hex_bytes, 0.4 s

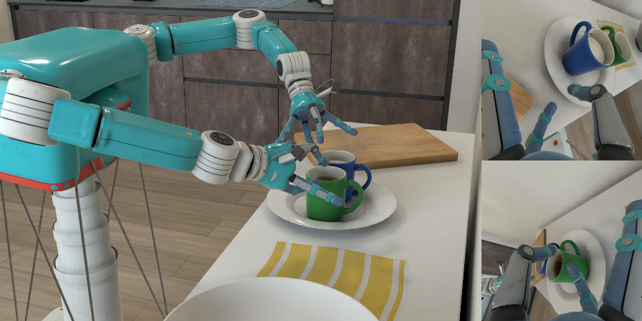R 130 430 1003, 85 32 42, -38 92 6, 26, tips 0 -20 123, 96 0 109, 0 19 123, -96 0 108. L 167 486 1305, 21 69 -69, 16 -72 -67, 26, tips 0 20 123, 96 0 109, 0 -19 123, -96 0 109. Camera 572, -1 37 93, 100 2 0

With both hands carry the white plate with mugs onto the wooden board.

7DFBBB78B5676654A0CB88008008008008008008008008008008008008497D290E6F188271EC9F800800800800800800800800800800800800
